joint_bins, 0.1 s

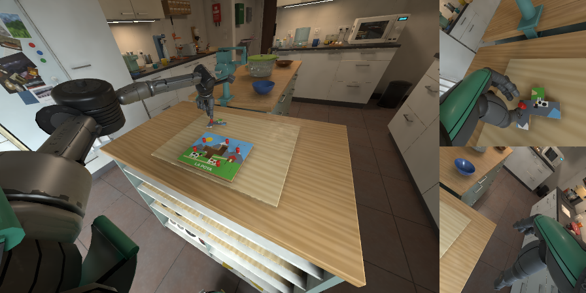R joints 142 12 -79 47 -95 102 -145, 565 -78 459, 0 0 -100, 100 0 0, 96, tips 15 -12 123, 21 106 124, 4 106 125, -13 107 122, -28 104 102. L joints 114 50 -110 66 69 -67 67, 678 436 61, 1 -1 -100, -71 -70 0, 20, tips 15 -29 124, 24 -64 126, 6 -64 125, -10 -40 66, -21 -39 59. Torso joints 202. Base. Head 31 30. Camera 156 46 380, 64 44 -63, 50 -86 -9

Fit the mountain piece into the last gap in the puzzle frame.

128 128 128 127 128 128 128 255 128 128 128 128 128 128 128 128 128 128 128 128 128 128 128 128 128 128 127 128 128 128 52 128 128 128 128 128 128 128 128 128 128 128 128 128 128 128 128 128 128 128 128 128
